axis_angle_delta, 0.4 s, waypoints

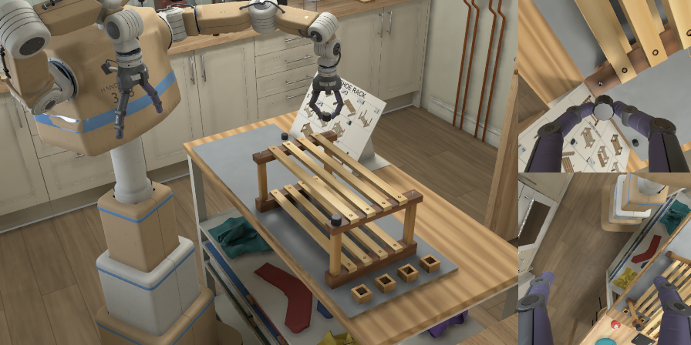R 291 -203 524, -1 0 -100, 0 100 0, 126, tips 0 -74 146, 0 74 147. L 488 451 283, -1 0 -100, -87 -50 0, 20, tips 0 18 145, 0 -19 146. Base. Camera 1223 -1147 1161, -45 72 -53, 86 51 -5

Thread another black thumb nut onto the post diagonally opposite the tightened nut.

right position: -1.1 0.4 0.3; rotation: -0.31 -0.94 0.16 0.6; index: 0.0 0.0 0.0
left position: -0.7 0.4 0.3; rotation: -0.20 -0.97 0.11 0.5; gripper: 0.5; thumb: 0.0 -3.0 -1.7; index: 0.0 4.5 -2.9
base: 0.9 -0.6 -1.9
